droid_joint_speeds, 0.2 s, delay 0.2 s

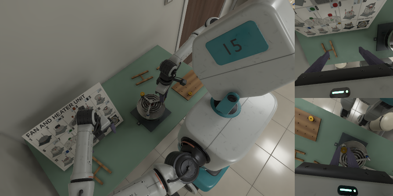R joints 104 20 -101 114 -80 79 -103, 354 -34 973, 0 0 -100, -25 97 0, 25. L joints 113 75 -109 114 -83 91 39, 391 363 999, 0 0 -100, 0 -100 0, 124. Torso joints 391. Camera 59 388 1809, 37 -37 -85, -71 -71 0

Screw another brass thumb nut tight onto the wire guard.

[0.15, -0.04, -0.15, -0.01, 0.09, -0.14, 1.40, 1.00, 0.01, 0.00, 0.00, -0.01, 0.01, 0.01, 0.00, 0.03, -0.004]
